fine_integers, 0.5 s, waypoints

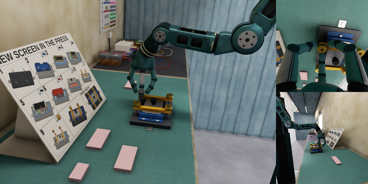R 350 390 64, 0 0 -100, -71 -70 0, 34, tips 0 -25 152, 23 13 152, -22 13 152. Base. Camera -486 620 408, 90 -23 -37, -23 -97 5
34969,39034,6432,28987,-12105,-25,3444,0,-2497,15244,2268,1310,15229,-2200,1270,15245,0,0,0

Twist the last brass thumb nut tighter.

35064,39038,6555,28252,-13758,-16,584,0,-61,14188,-518,-329,13764,721,-415,13627,9,0,-4
